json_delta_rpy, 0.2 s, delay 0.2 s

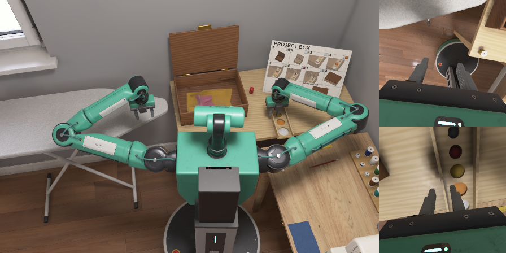R 485 -327 867, 0 0 -100, 12 -99 0, 30. L 327 329 1055, 0 0 -100, 17 -98 0, 60. Base. Camera -711 63 2430, 58 3 -82, 2 -100 -3

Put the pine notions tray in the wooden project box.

{"right": {"position": {"x": -0.2, "y": -0.4, "z": -10.4}, "rotation": {"roll": -0.1, "pitch": 0.2, "yaw": 0.0}, "grip": 0.00}}
